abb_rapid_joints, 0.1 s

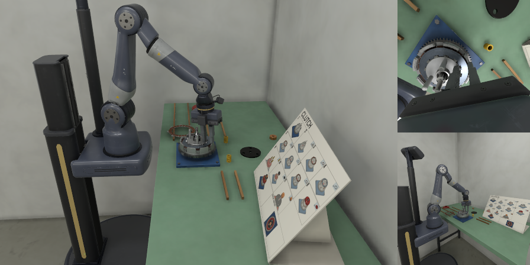R joints 14 20 106 -2 50 -73, 419 -98 85, 8 -5 -100, 87 -49 9, 21. Torso joints 469. Base. Camera 324 -1191 653, 5 90 -44, 100 -5 0
MoveAbsJ [14.4,20.0,105.5,-2.0,49.5,-73.4], vmax, fine, tool0;
g_MoveTo 21.3;
Set_torso [469.3];
Set_base [0.0,0.0,0.0];

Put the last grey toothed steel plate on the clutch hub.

MoveAbsJ [14.3,20.0,105.7,-2.1,49.5,-73.3], vmax, fine, tool0;
g_MoveTo 33.4;
Set_base [0.0,-0.1,0.0];
